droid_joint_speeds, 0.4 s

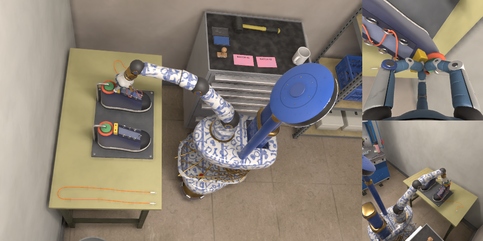R joints 10 37 2 53 -1 68 -12, 699 -103 208, 36 -5 -93, 93 6 36, 2, tips 0 -8 130, 7 8 133, -7 3 131. Torso joints 401. Base. Camera 627 930 1962, -14 -44 -89, -99 -2 17

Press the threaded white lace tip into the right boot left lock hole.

[0.00, 0.00, 0.00, 0.00, 0.00, 0.00, 0.00, 1.00, 0.000, -0.051, 0.030, 0.061, 0.033, 0.054, -0.060, 0.036, 0.054, 0.001, 0.000, 0.000, 0.000]
